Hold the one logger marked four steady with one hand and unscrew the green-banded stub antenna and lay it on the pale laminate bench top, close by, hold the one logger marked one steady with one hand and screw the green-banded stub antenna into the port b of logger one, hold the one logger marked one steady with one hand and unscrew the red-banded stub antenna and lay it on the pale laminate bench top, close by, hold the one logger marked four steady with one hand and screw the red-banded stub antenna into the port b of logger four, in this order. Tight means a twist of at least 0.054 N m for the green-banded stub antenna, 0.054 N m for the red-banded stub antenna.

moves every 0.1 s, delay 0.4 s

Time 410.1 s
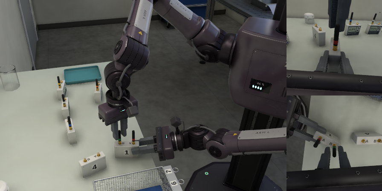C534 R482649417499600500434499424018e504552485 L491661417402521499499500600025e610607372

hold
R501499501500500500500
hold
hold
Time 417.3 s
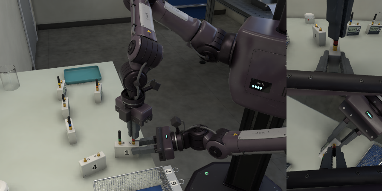C534 R493649417500600500587500450007e500558489 L492661417402521499499500600025e610607372

R502499500499441500500
R502499500500442500500
R502499500500442500500
R502499500499441500500e501498498
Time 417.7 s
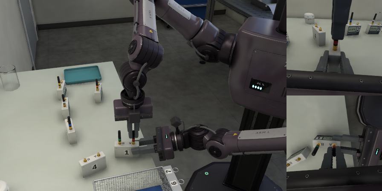C534 R493649417500600500597500526007e502555488 L491661417402521499499500600025e610607372

R502499501499441500500e499501499
R502499501500442500500e498503498
R502499500500442500500e499501497
R502499500500441500500e498502498
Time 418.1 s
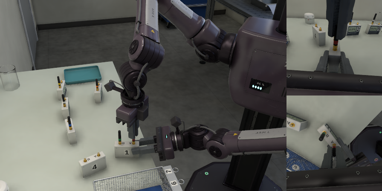C534 R493649417500600500540500592007e505551487 L492661417402521499499500600025e610607372

R502499500500441500500e499501498
R501499501500441500500e501499498
R501499501500441500500e498502499
R501499501500442500500
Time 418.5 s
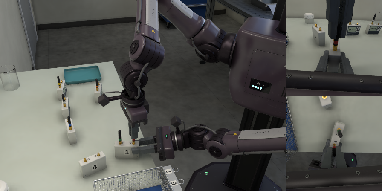C534 R493649417500600500444500583007e504552487 L492661417402521499499500600025e610607372

R501499501500442500500e498502498
R502499501500442500500
R501499501500441500500e499501497
R501499501500441500500e499502497
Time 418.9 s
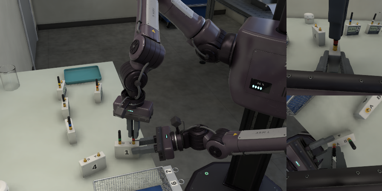C534 R493649417500600500400500507007e505551487 L491661417402521499499500600025e610607372

R501499500500442500500
R501499500500446501515
R501499500500466501511
R501499501
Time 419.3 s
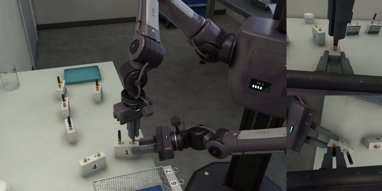C534 R493649417500600500433500426007e504551487 L491661417402521499499500600025e610607372

R501499501500499500500
R501499501500504500500
R501499500500524500500
R502499500500546500500e490512500
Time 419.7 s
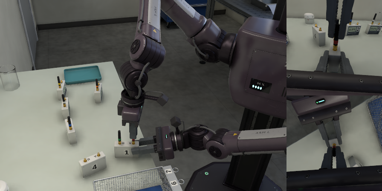C534 R493649417500600500488500401013e507548486 L491661417402521499499500600025e610607372

R502500501500556500500
R501499501500558500500
R501499501500558500500
R501499500500558500500
